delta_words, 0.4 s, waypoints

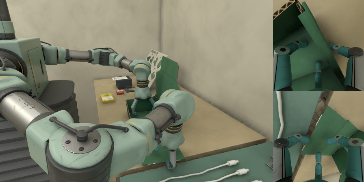R 89 418 497, -5 94 33, -15 -33 93, 49, tips 0 -35 134, 27 16 132, -27 16 132. L 22 426 842, 0 100 2, -17 -2 98, 70, tips 0 41 143, 41 -17 143, -38 -22 143. Base. Camera 441, -1 34 94, 100 3 0

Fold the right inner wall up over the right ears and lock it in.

R left 1 up 33 away 11 tipaway 14 tipleft 2 close 4t500506498i500500500m500500500 L left 2 down 10 away 1 tipaway 1 close 2t500498499i499498502m500500502 B500500500
